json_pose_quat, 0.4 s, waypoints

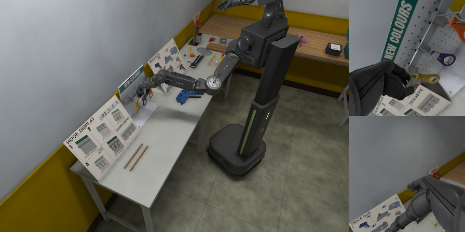R 432 -7 554, 28 79 -54, 93 -37 -7, 81, tips 13 -10 103, 18 89 104, 3 90 105, -11 90 102, -24 88 86. L 293 788 246, -8 42 -90, -90 -41 -11, 7, tips 13 -30 104, 20 -48 105, 5 -49 105, -9 -36 47, -18 -35 43. Base. Camera -675 1319 1154, 55 -45 -70, -63 -77 0
{"right": {"position": [0.432, -0.007, 0.554], "rotation": [0.294, -0.738, -0.477, -0.377], "gripper": 0.081, "thumb": [0.013, -0.010, 0.103], "index": [0.018, 0.089, 0.104], "middle": [0.003, 0.090, 0.105], "ring": [-0.011, 0.090, 0.102], "little": [-0.024, 0.088, 0.086]}, "left": {"position": [0.293, 0.788, 0.246], "rotation": [0.162, -0.827, 0.517, 0.150], "gripper": 0.007, "thumb": [0.013, -0.030, 0.104], "index": [0.020, -0.048, 0.105], "middle": [0.005, -0.049, 0.105], "ring": [-0.009, -0.036, 0.047], "little": [-0.018, -0.035, 0.043]}, "base": [0.000, 0.000, 0.000]}

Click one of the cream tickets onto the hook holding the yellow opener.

{"right": {"position": [0.431, -0.008, 0.554], "rotation": [0.294, -0.737, -0.477, -0.377]}, "left": {"position": [0.293, 0.788, 0.240], "rotation": [0.167, -0.826, 0.516, 0.153], "gripper": 0.000, "thumb": [0.015, -0.045, 0.099], "index": [0.018, -0.040, 0.102], "middle": [0.005, -0.044, 0.103], "ring": [-0.008, -0.035, 0.048], "little": [-0.018, -0.034, 0.043]}}
